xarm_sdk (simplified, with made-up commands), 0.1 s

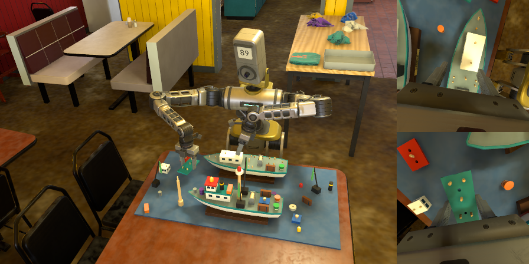R 390 -270 92, 1 0 -100, 27 96 0, 57. L 327 -21 186, 0 -31 -95, -100 1 0, 70. Base. Camera 1723 229 1212, -80 -26 -55, -27 96 -6
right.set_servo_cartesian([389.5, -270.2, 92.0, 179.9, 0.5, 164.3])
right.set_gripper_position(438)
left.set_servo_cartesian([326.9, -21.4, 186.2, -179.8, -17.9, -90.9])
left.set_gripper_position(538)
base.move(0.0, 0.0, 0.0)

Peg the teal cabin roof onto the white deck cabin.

right.set_servo_cartesian([380.7, -249.3, 112.4, 180.2, 0.1, 155.0])
right.set_gripper_position(361)
left.set_servo_cartesian([362.0, 22.0, 189.2, -179.8, -15.6, -91.7])
base.move(-0.1, 0.0, 0.0)
